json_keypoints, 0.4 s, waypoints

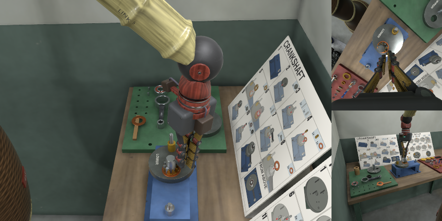R 600 -203 141, -9 8 -99, 93 36 -5, 5. Camera 418 -713 743, 21 74 -64, 95 -31 -4
{"arm": {"points": [610.9, -212.3, 260.3, 588.8, -207.7, 141.8, 612.2, -198.7, 140.4]}}

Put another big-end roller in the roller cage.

{"arm": {"points": [604.1, -209.7, 257.8, 584.4, -203.8, 139.2, 603.2, -196.9, 138.1]}}
